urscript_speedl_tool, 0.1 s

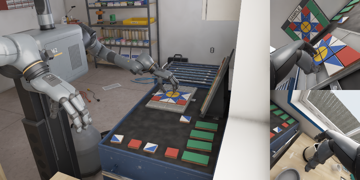R -204 326 545, 0 100 0, 90 0 -45, 96, tips 17 -13 122, 29 106 123, 6 107 125, -18 107 121. L 152 563 1185, 25 97 -5, -87 25 43, 45, tips 16 -16 123, 26 -77 125, 6 -78 125, -14 -43 56. Base. Camera 597, -3 42 91, 100 7 0

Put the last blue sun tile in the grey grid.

speedl(in_tool([0.000, 0.000, 0.000, 0.00, 0.00, 0.00]), a=5) # right
rq_move(0) # right
set_thumb([0.000, 0.000, 0.000]) # right
set_index([0.000, 0.000, 0.000]) # right
set_middle([0.000, 0.000, 0.000]) # right
set_ring([0.000, 0.000, 0.000]) # right
speedl(in_tool([0.000, 0.000, 0.000, 0.00, 0.00, 0.00]), a=5) # left
rq_move(107) # left
set_thumb([0.000, 0.000, 0.000]) # left
set_index([0.000, 0.000, 0.000]) # left
set_middle([0.000, 0.000, 0.000]) # left
set_ring([0.000, 0.000, 0.020]) # left
set_base([0.000, 0.000, 0.00])
